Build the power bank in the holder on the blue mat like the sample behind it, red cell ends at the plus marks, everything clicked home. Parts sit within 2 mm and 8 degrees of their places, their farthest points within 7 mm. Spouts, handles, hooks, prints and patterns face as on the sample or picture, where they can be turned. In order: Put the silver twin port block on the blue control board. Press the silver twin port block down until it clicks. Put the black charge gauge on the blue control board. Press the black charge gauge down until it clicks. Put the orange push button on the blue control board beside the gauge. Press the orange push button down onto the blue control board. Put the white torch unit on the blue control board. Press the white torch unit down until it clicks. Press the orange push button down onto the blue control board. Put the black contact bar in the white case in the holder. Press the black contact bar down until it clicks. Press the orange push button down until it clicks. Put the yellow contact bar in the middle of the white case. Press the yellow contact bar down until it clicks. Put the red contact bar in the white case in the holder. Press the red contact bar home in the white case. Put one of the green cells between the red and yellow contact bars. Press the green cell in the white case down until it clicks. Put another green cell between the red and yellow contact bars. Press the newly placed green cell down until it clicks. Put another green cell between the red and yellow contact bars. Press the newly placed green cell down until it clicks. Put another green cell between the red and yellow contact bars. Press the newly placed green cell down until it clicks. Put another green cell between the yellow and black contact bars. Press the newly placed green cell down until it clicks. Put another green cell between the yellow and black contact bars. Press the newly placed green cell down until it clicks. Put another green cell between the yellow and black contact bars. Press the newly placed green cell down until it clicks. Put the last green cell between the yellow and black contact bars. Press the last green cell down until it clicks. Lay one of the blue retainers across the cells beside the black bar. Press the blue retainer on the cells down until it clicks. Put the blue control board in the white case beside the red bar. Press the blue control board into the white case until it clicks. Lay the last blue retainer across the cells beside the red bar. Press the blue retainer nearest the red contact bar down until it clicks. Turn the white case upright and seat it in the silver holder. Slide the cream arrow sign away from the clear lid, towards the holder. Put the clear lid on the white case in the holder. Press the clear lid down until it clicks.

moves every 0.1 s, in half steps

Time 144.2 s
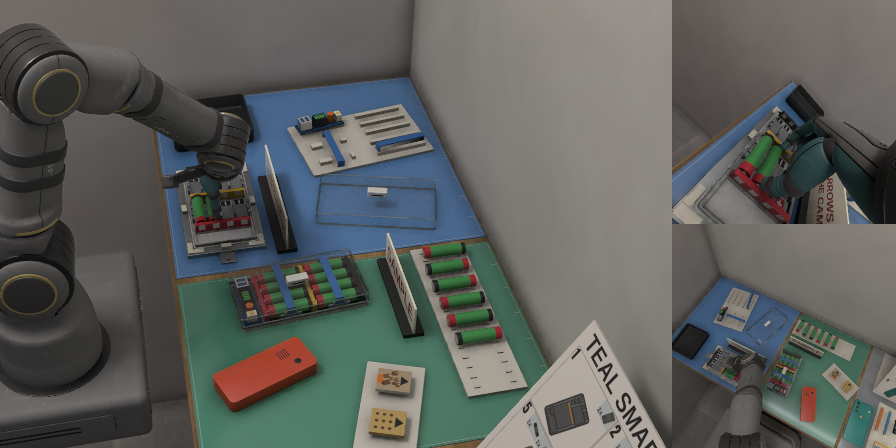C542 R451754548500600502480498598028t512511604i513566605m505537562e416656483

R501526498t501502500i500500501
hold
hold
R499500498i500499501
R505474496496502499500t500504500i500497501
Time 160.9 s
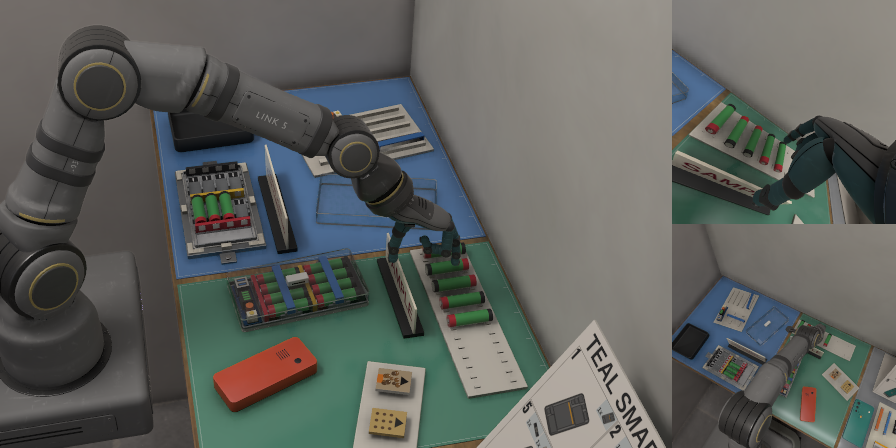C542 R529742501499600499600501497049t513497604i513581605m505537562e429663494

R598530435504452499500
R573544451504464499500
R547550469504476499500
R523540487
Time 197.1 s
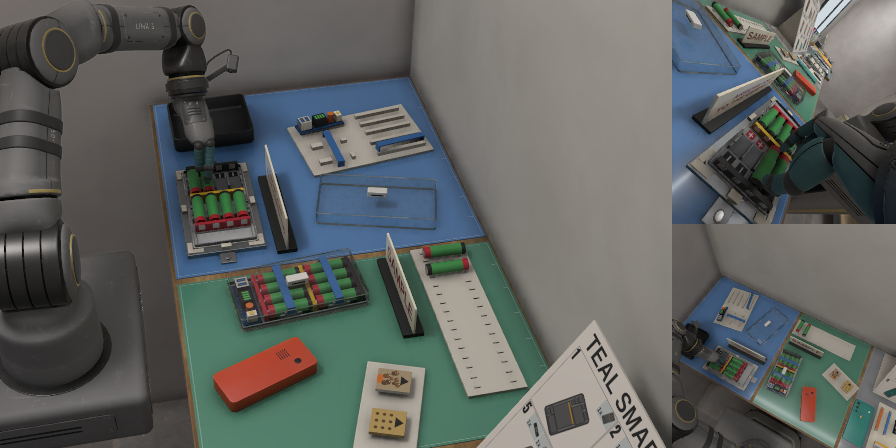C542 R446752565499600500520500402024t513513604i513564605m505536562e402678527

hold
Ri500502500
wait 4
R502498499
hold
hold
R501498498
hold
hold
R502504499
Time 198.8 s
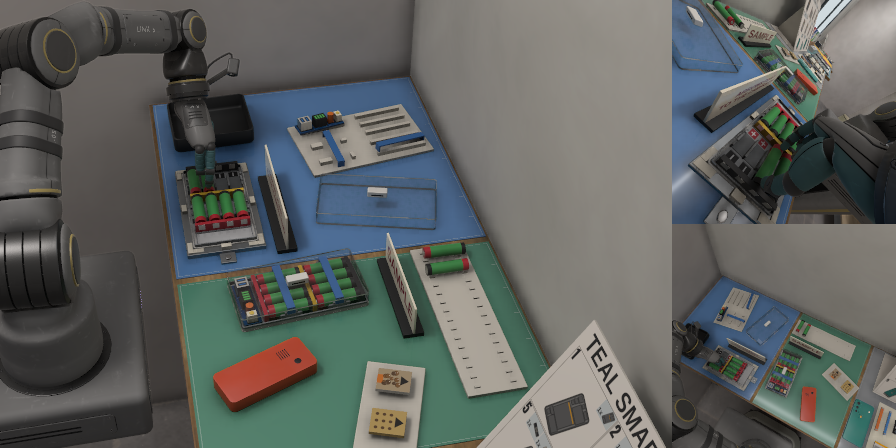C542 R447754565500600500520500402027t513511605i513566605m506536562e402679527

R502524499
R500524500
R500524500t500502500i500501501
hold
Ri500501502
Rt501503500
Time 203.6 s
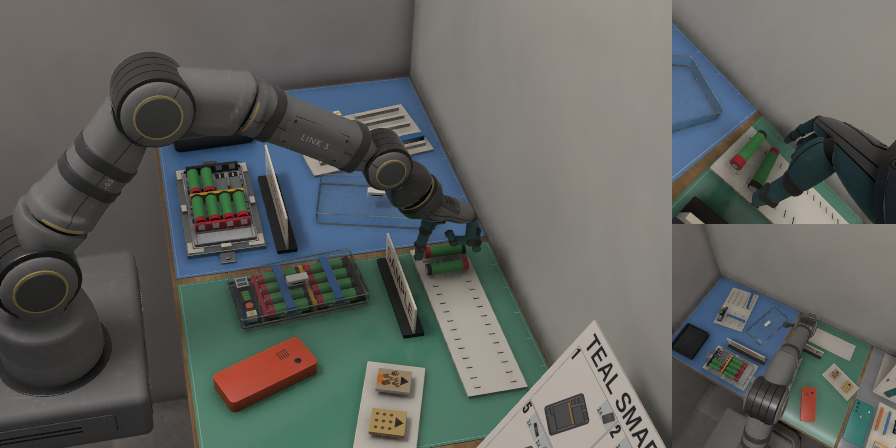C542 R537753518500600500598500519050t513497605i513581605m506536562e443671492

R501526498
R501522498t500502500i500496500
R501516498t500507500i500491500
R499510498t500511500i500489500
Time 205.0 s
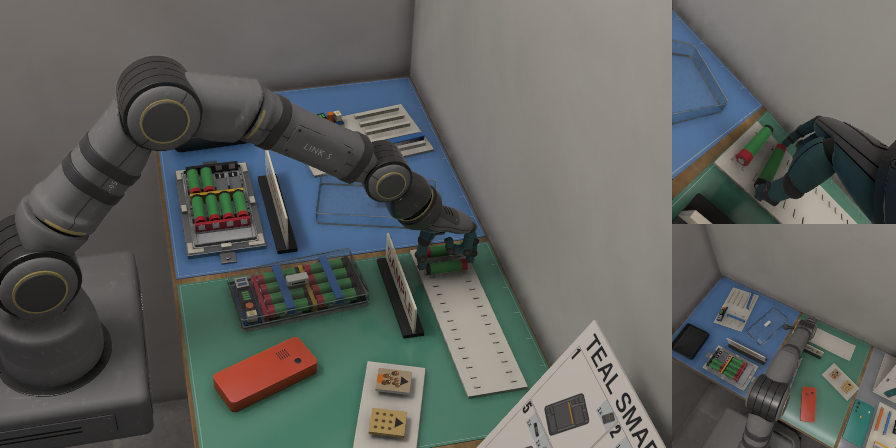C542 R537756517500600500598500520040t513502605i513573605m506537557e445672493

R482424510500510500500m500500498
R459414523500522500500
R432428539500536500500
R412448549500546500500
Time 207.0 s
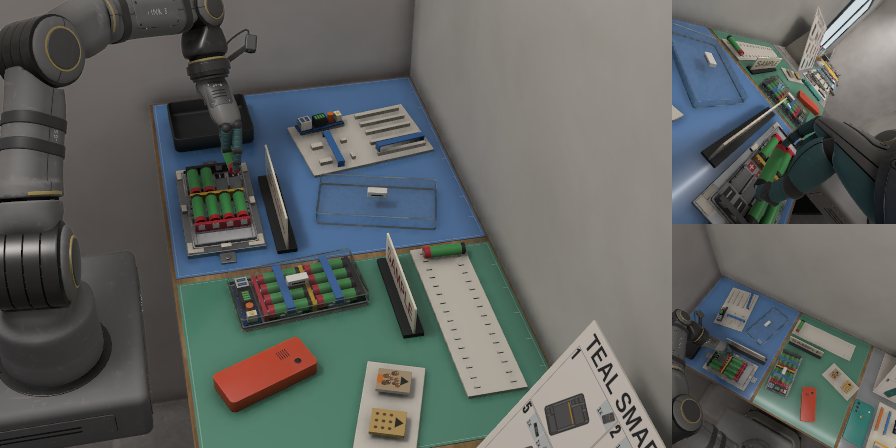C542 R455744564500600500526500404040t513502604i513573605m506537555e404677525

R473540514
R491522505501506502500
R500510500
R501504498
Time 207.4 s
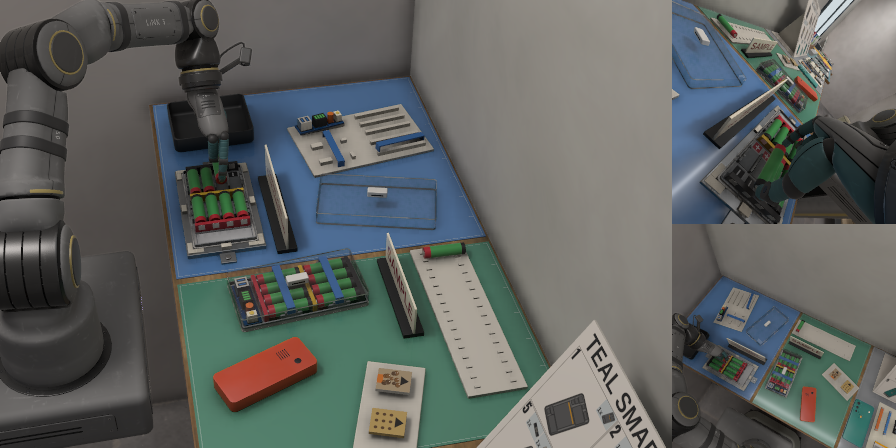C542 R452750566500600500520500402040t513502604i513573605m506537555e404680528

hold
hold
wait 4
R503502497489502499500
R503506497480502497500
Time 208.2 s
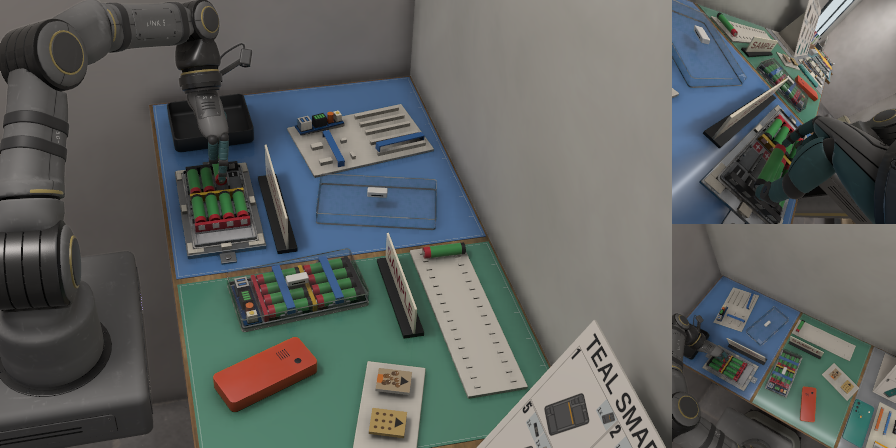C542 R452750566500600499520499402040t513502604i513573605m506537555e404680528

R504510499482502497500
R502508499
R502504501
R501502504
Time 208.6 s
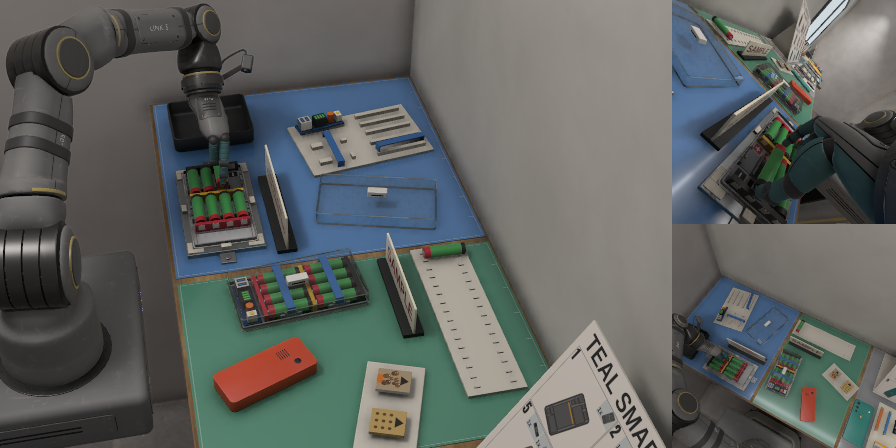C542 R452752566501600491519491402040t513502604i513573605m506537555e405684531

hold
R501502502502500499500
R499504498504500501500
R499506498
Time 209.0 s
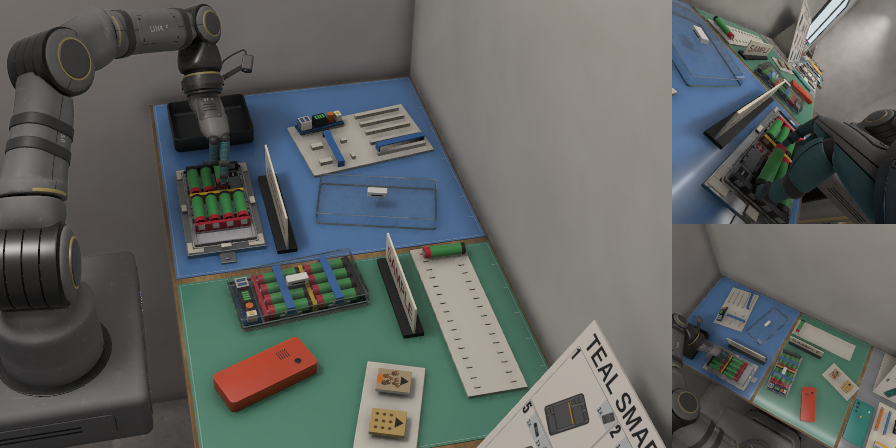C542 R452752566501600492519491402040t513502604i513573605m506537555e405685532

R501506498
R501508498t501505501i500495500m500501499
Rt500502500i500498500m500501500
R501502498t500499500i500501500m500499500
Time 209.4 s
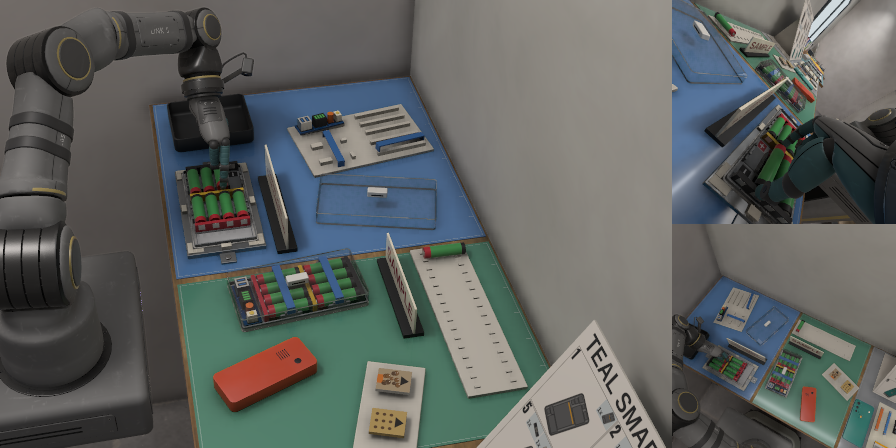C542 R452754566501600492519492402041t513502605i512574605m506537554e405684532

Rt500499500i500501500m500499501
Rt500498500i500502500
Rt500497500i500503500
hold
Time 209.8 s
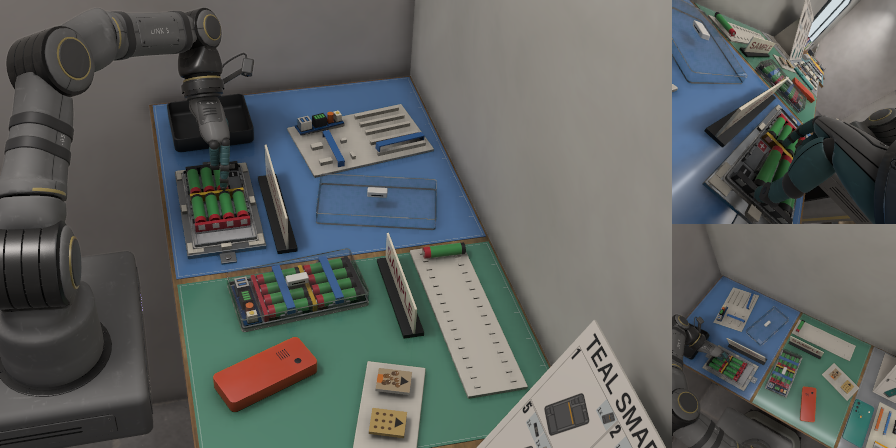C542 R452754566501600492519492402045t513499605i512576605m506536555e405684531

hold
Rt500501500i500502500m500500503
Rm500500505
R501498498m500500505
Rm500500504
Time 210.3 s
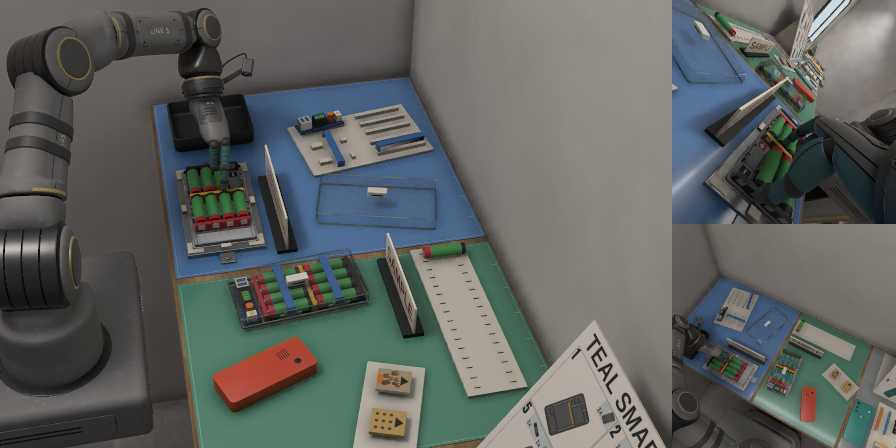C542 R452754566501600492519492402045t513500605i512579605m506536560e405684531

hold
R499492498509500502500
R498486499516498504500t500502500i501498500
R498486499515498502500t500508500i501492500
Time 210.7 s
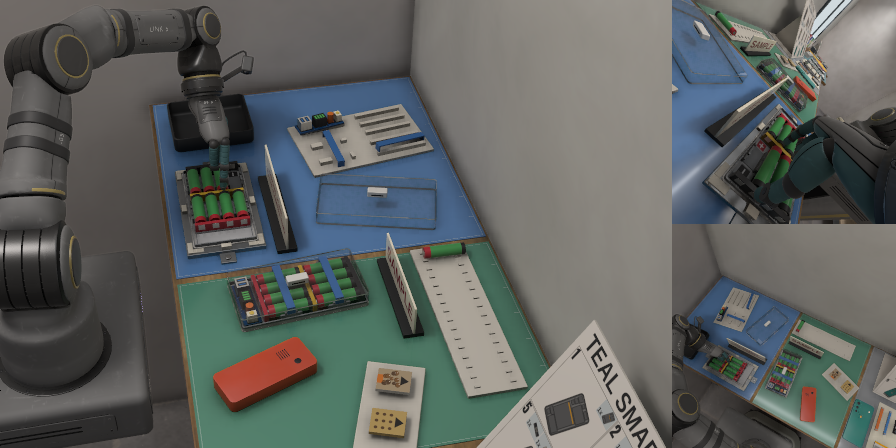C542 R452753566501600495519495402045t513500605i512578605m506536562e404682530

Rt500511500i500489500
Rt500501500i500499500
R501500498t500505500i500495500m500501499
Rt500502500m500501501
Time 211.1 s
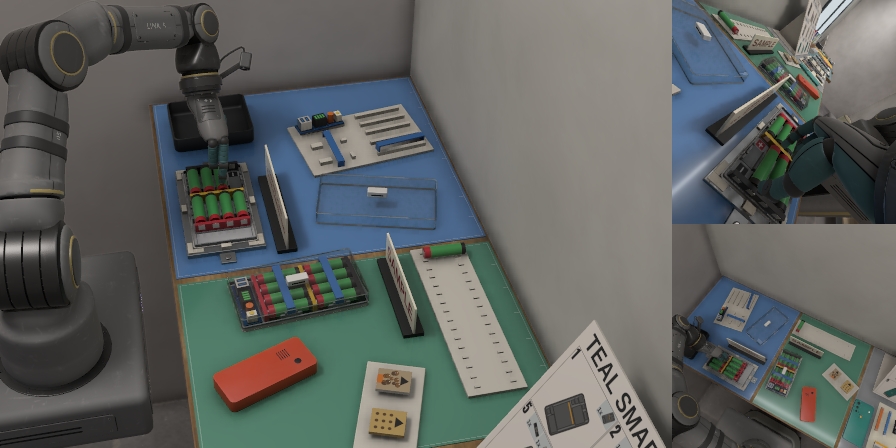C542 R452752566500600500520500402034t513507605i513571606m506536561e404680528

Ri500496500
Rt500503500
Rt500503500i500496500m500500499
Rt500501500i500499500m500499500
Rt500502500i500497500
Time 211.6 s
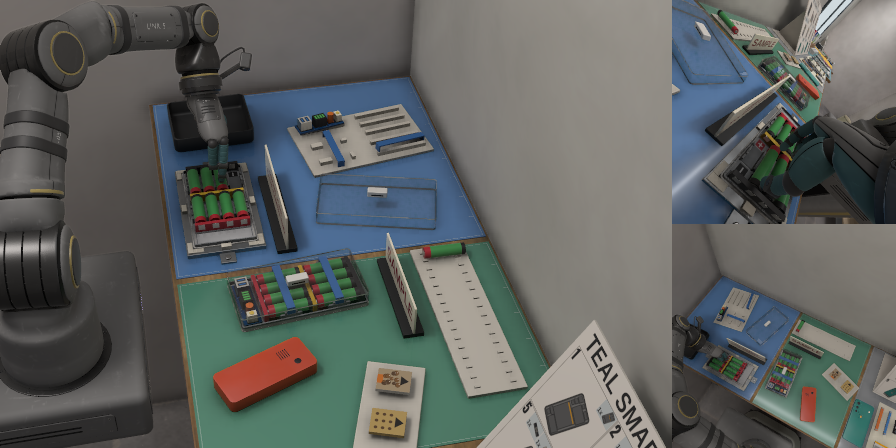C542 R452752566500600500520500402026t513512605i513565606m506536563e404680528

Rt500501500i500502500
hold
Ri500502500
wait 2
R502504499
R502510499501500502500
R501518498
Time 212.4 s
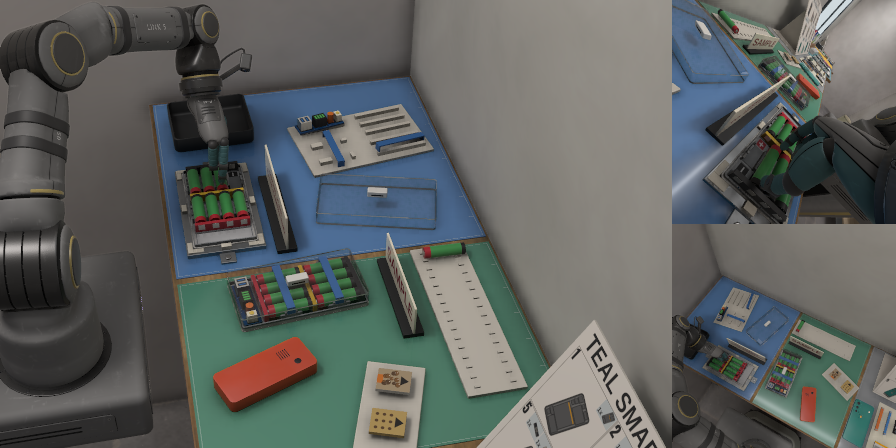C542 R452753566500600500520500402026t513512605i513566606m506536563e404681529

R501522498
R499522498
R500528500
R500528500
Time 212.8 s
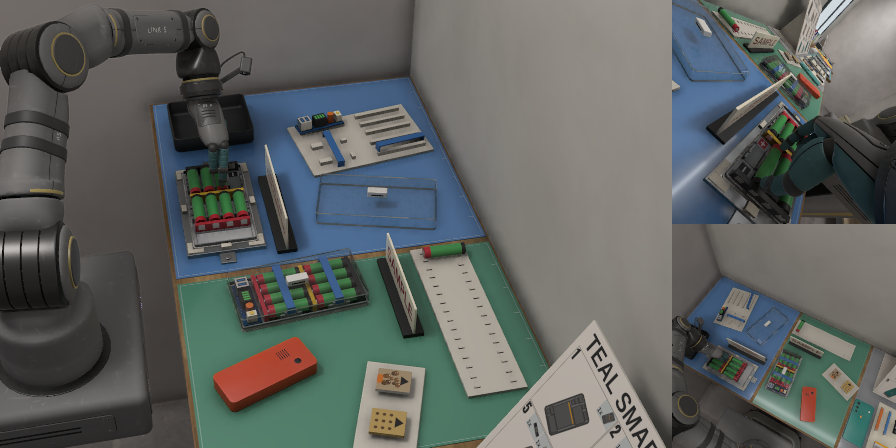C542 R452754566500600499520499402027t513511605i513566605m506536563e404681529

hold
hold
R500500500t500502500
R506472498503498503500t500499500i500505501
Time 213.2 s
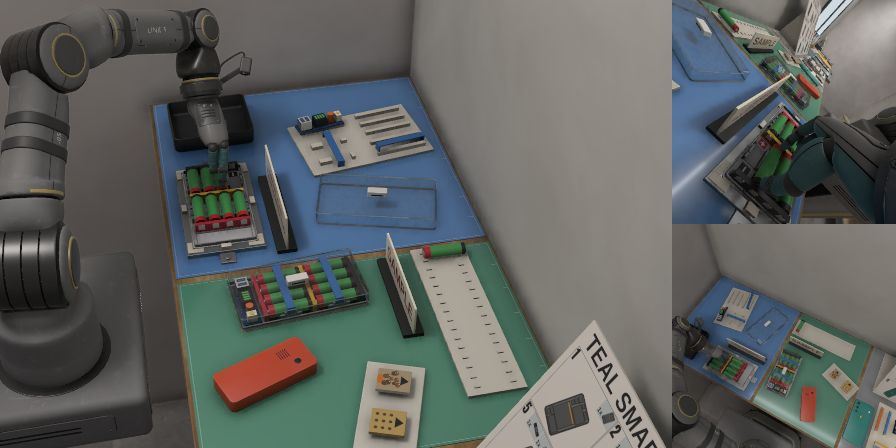C542 R452754566500600499520499402027t513511605i513566605m506536563e404682529

R528442488502486501500t499493500i499512501
R556420471502472501500t500486500i500515500
R584426458502458499500
R600440451500450500500i500504499
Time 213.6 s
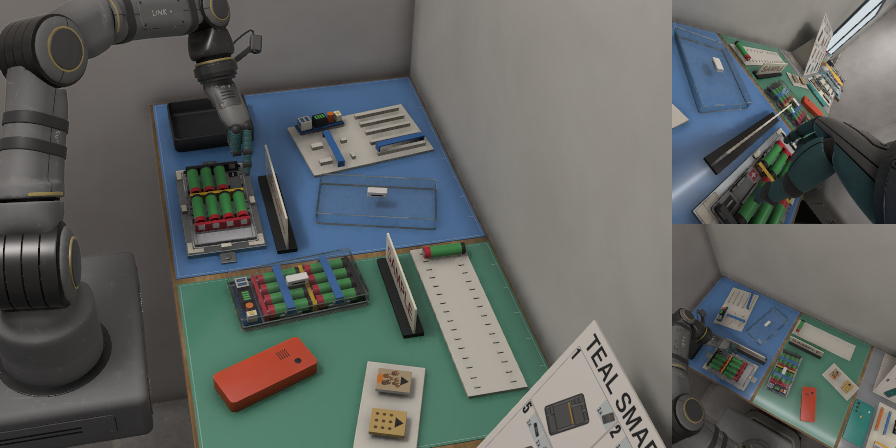C542 R462741561500600500538500407047t513499605i513582606m506536563e406675524

R610464448500444500500
R615484445500440500500
R617498444499438498500
R618502442499438498500
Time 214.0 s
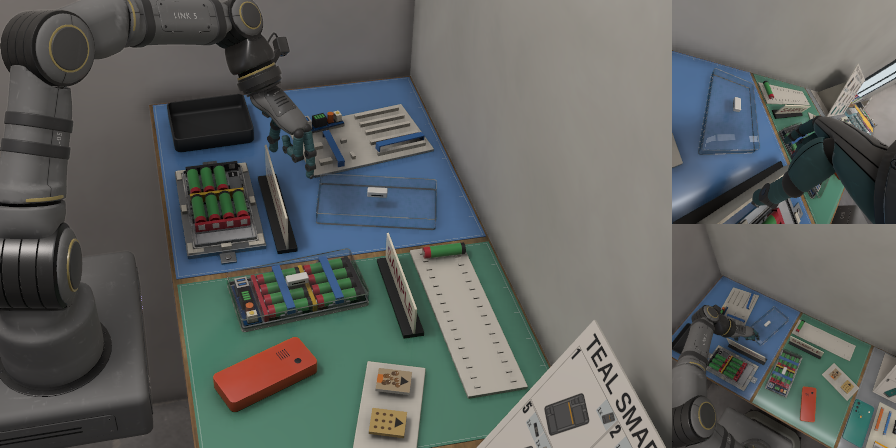C542 R483738551499600500569500428049t513497605i512581605m506536563e410668516

R618506442499440498500
R619510444502440499500
R619512444502438499500
R619512444501438498500
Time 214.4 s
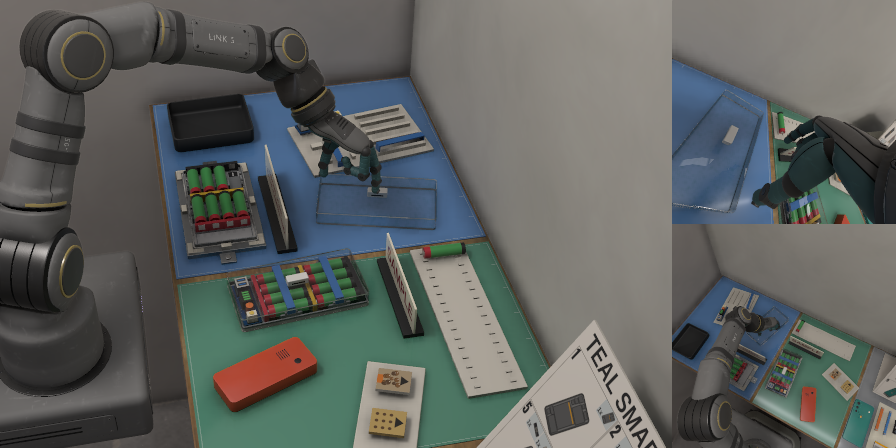C542 R505740541499600499592501460049t513497605i512581605m506536563e417666510

R618512442501438498500
R617514444502440499500
R617520444502440499500
R612530448502444499500
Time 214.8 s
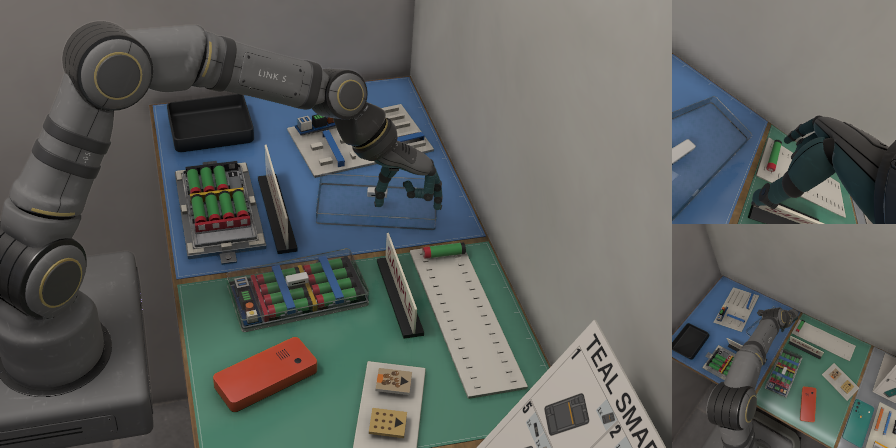C542 R526743531499600499600501497049t513497605i512581605m506536563e429667504

R589542457501456498500
R562548469503470497500
R531540485504484499500
R513524494
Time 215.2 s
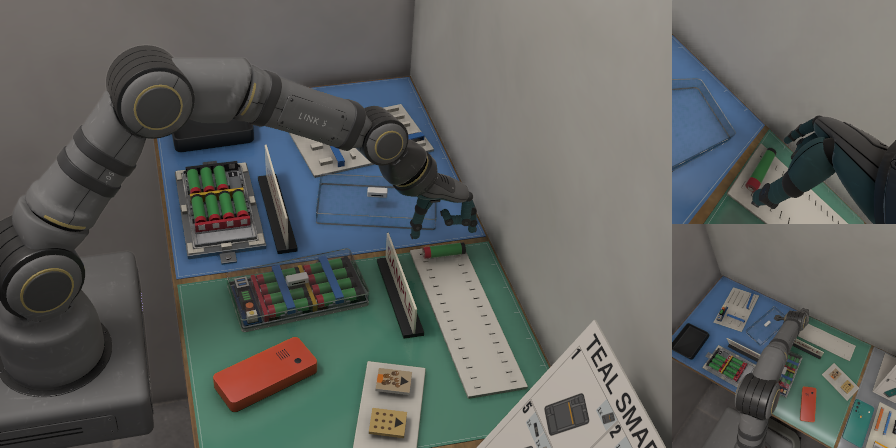C542 R536750526500600500599500515049t513497605i512581605m506536563e442672498

R504510499
R500506500500500500500
hold
hold
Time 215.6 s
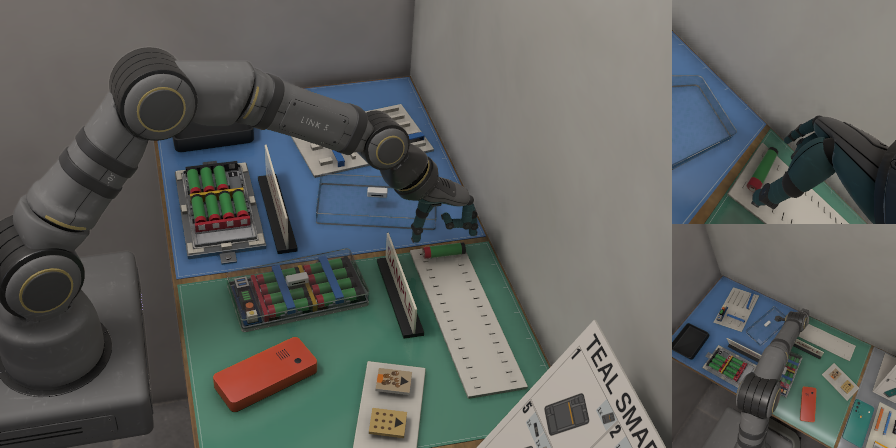C542 R536752526500600500599500515049t513497605i512581605m506536563e443672498

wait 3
R499510498
R499520498501498502500
R501526498
R501522498t499502500i500496500
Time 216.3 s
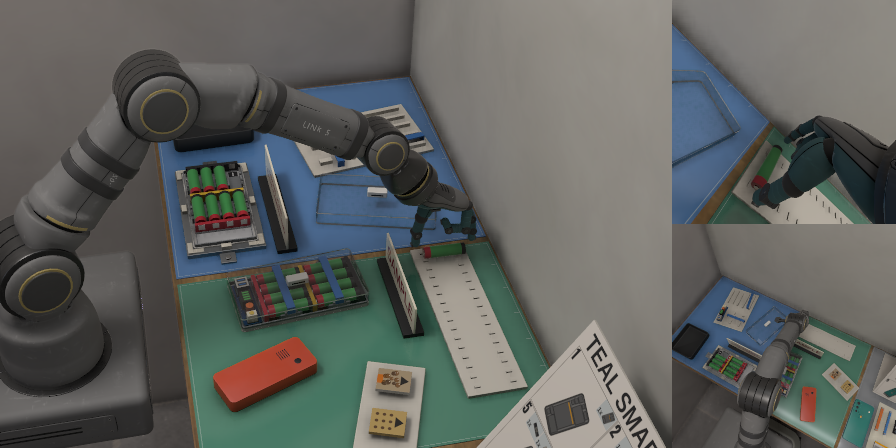C542 R536754526500600500599500516049t513497605i512581605m506536563e444673498

R501516498t499508500i500491500
R499512498t500507500i500496500
Ri500495500m500500499
Rt501505501i501494501m500500497
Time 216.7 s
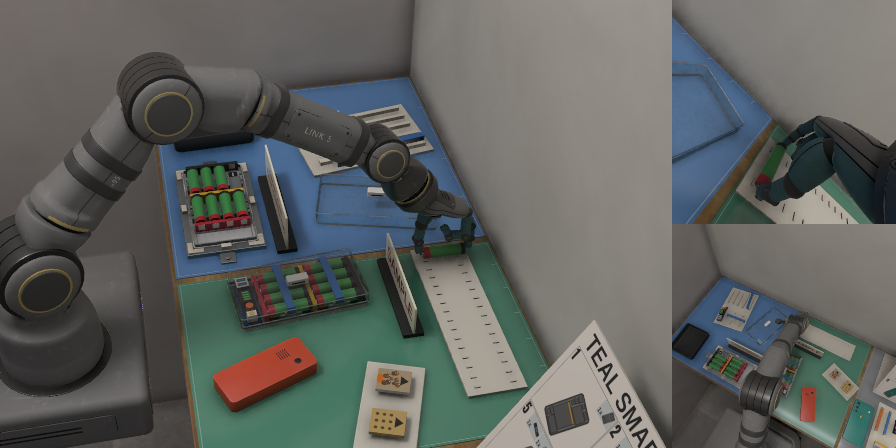C542 R536757526500600500599500516040t513503605i512576605m506536562e445674498

Rt500507500i501491500
Rm500500497
Rm500500497
hold
Rm500500497
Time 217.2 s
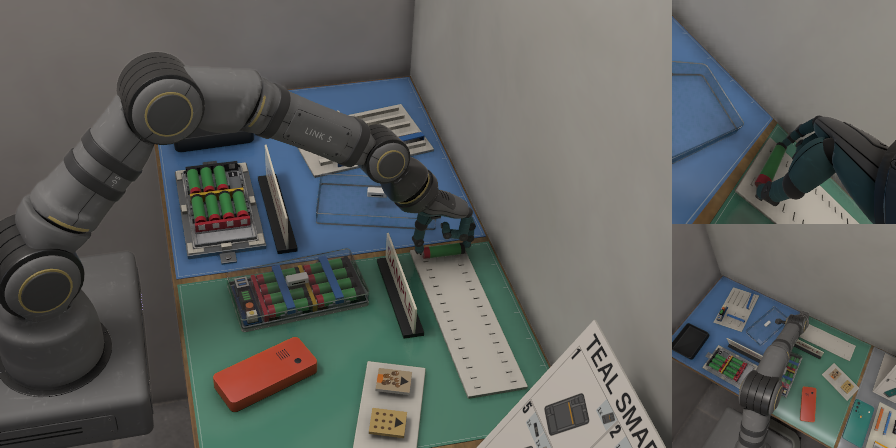C542 R536757526500600500599500516039t512503604i513574605m506536557e445674498

R499496498
R499474498
R496446501500496500500m500501498
R476424511500486500500
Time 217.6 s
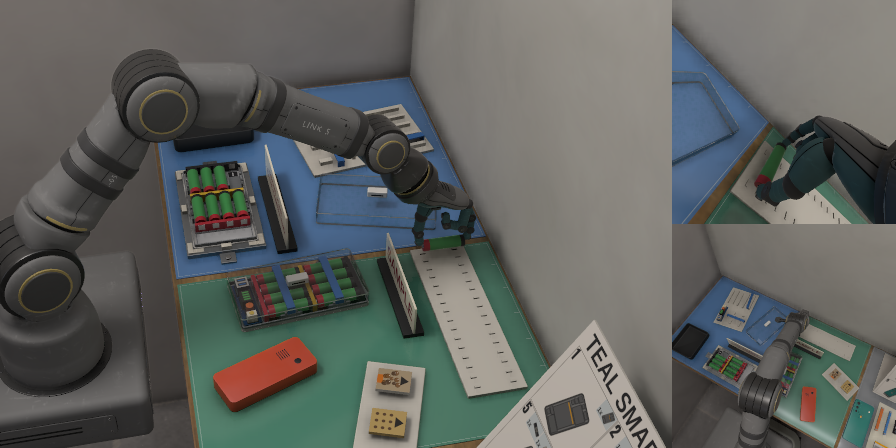C542 R536751526500600500598500518040t512503604i513574605m506537555e443673497

R451418525500470500500
R422430540500456500500
R406446549500444500500
R393466555500438500500
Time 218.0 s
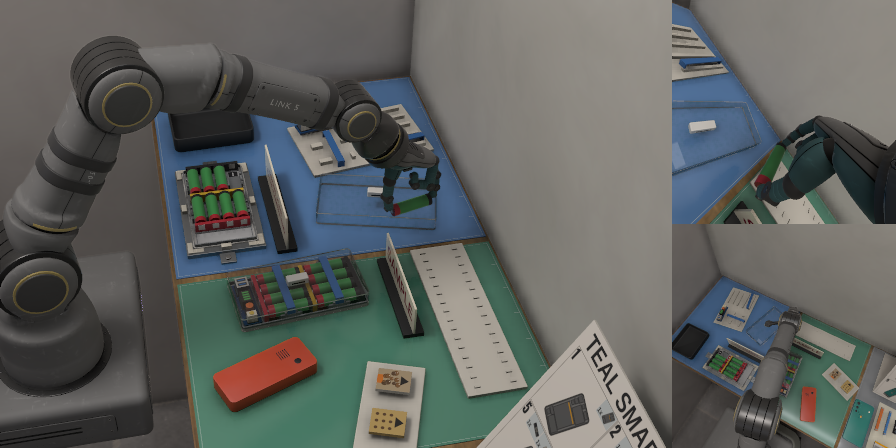C542 R522739534500600500590500545040t512503604i513574605m506537554e435664490

R387480557500434500500
R386486559501434502500
R386488559501432502500
R386490559501432502500
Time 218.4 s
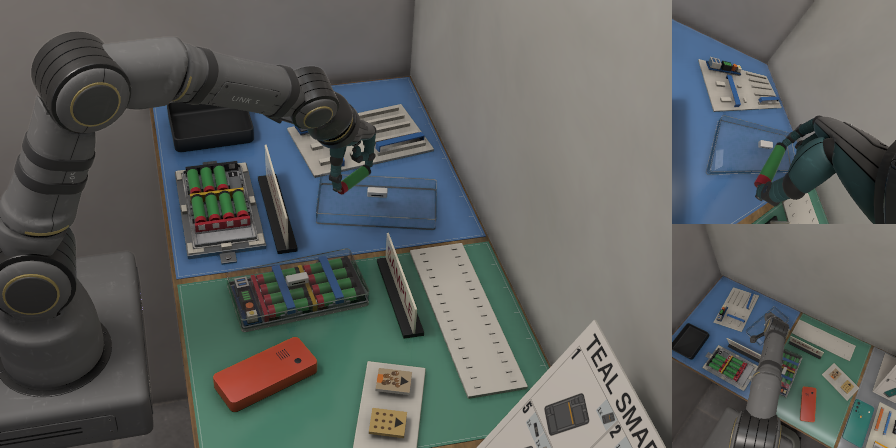C542 R501737544501600499564500577040t512503604i513574605m506537554e426660484

R386490559502432501500
R386490559501432502500
R386492559501432502500
R386494559501432502500
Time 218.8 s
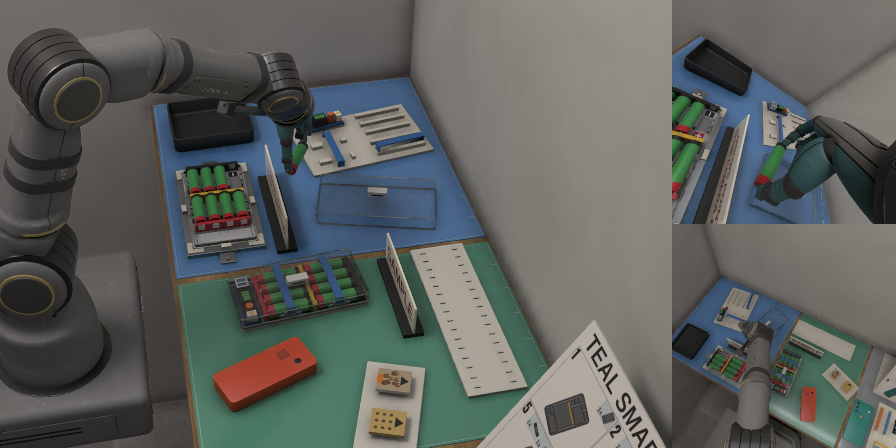C542 R480735555501600499526500597040t512503604i513574605m506537554e421658483

R388502558501434502500
R397526554501440502500
R411554545501448502500t502507500i500493500
R435568534501460502500
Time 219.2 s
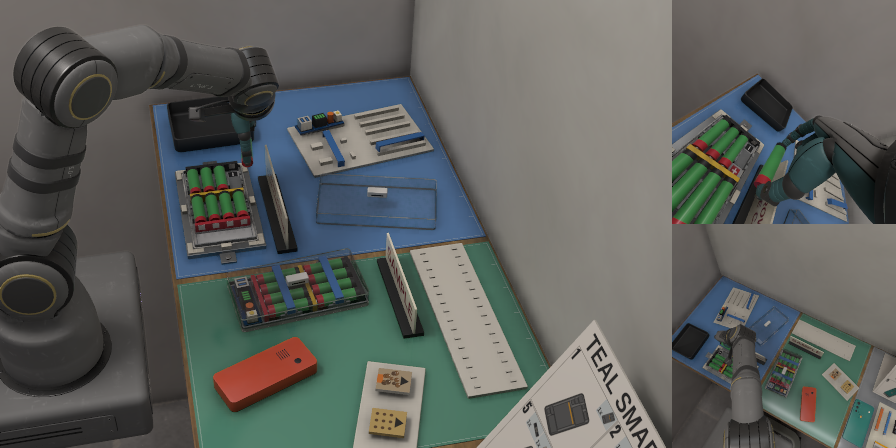C542 R462741565501600500489500599040t513503604i513574605m506537554e423658485

R456566521501474502500
R476546511501486502500
R490526503t499507501
R500510500
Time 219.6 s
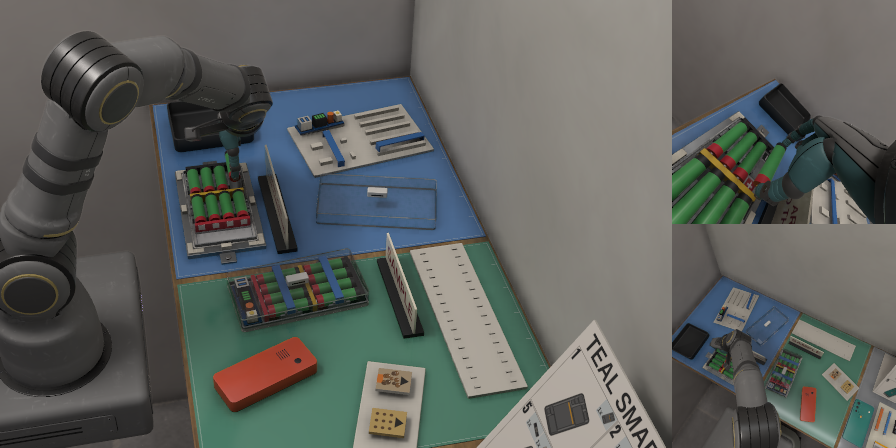C542 R457749567500600500480500598040t514503605i513574605m506537554e429661487

hold
hold
R501500498
hold
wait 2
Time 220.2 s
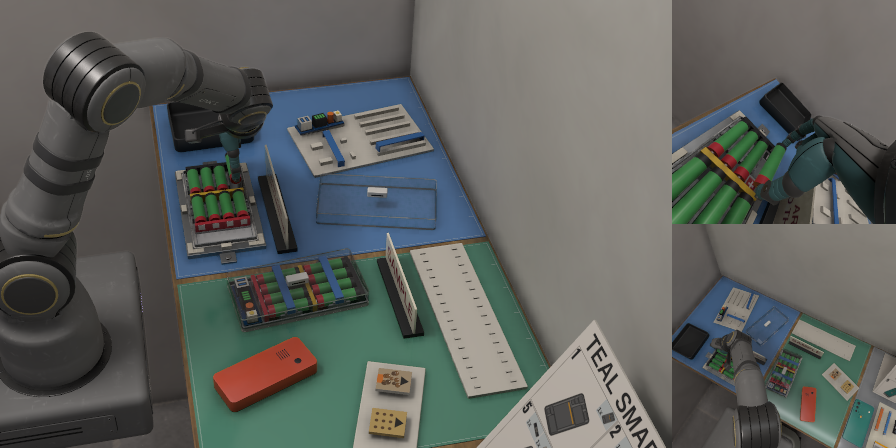C542 R457750567500600500480500598040t513503605i513574605m506537554e429661487

R502504499491500497500
R502510501482502495500
R502512501482502497500
R502510501
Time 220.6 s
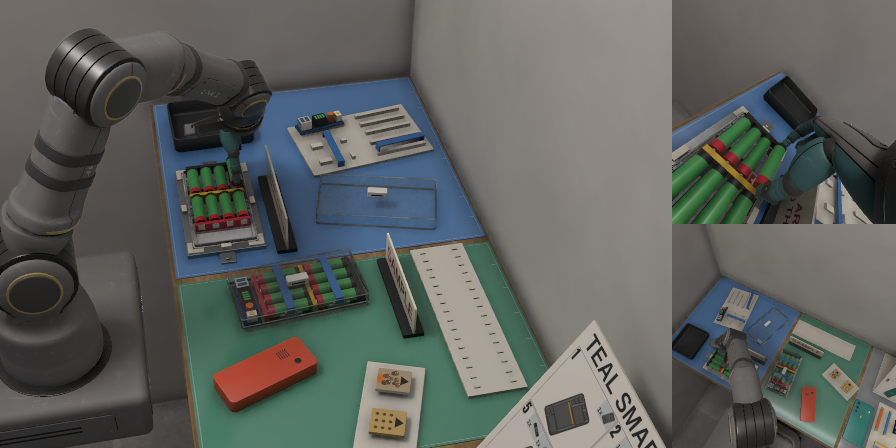C542 R458752567502600491481509598040t513503605i513574605m506537554e429662489

R501504502
R499502504
R499500502502500499500
R500502500
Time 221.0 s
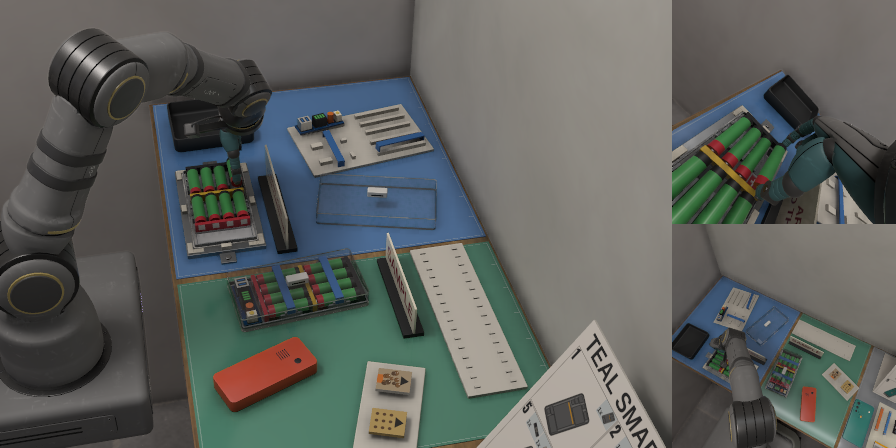C542 R457752568502600491481509598040t513503605i513573605m506537554e430662490

R501504498504500501500
R501506498504500501500
R501506498
R501506498500500500500t500506500i500496501
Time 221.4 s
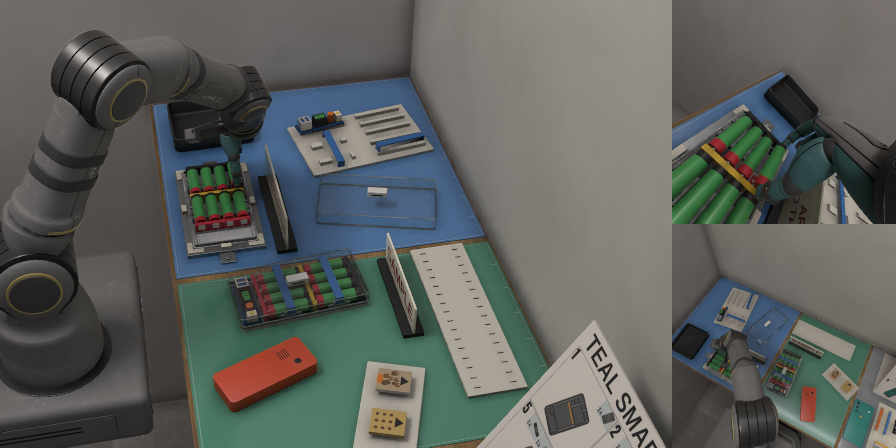C542 R457754568502600493481507598040t513503605i513573605m506537554e431662490

R501504498t500502500i500499500
Rt500499500i500500499
Rt500498500i500501500
Rt500498500i500502500
